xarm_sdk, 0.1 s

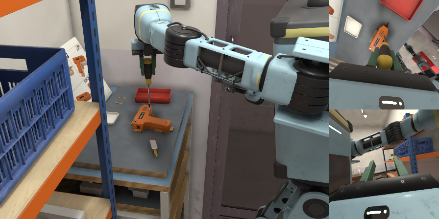R 259 10 1135, 6 87 48, 100 -9 3, 52. L 559 -31 1081, 0 0 -100, -83 -55 0, 29. Base. Camera 16 989 1571, 37 -79 -49, -91 -42 0
right.set_servo_cartesian([259.2, 9.7, 1134.6, 3.6, -61.0, -98.3])
right.set_gripper_position(401)
left.set_servo_cartesian([558.6, -30.6, 1081.4, 179.9, 0.1, -56.4])
left.set_gripper_position(226)
base.move(0.0, 0.0, 0.0)

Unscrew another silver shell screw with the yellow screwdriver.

right.set_servo_cartesian([259.3, 9.7, 1134.3, 3.6, -61.0, -98.3])
left.set_servo_cartesian([561.1, -31.7, 1082.5, 179.6, 0.3, -83.4])
left.set_gripper_position(1)
base.move(0.0, 0.1, 0.0)
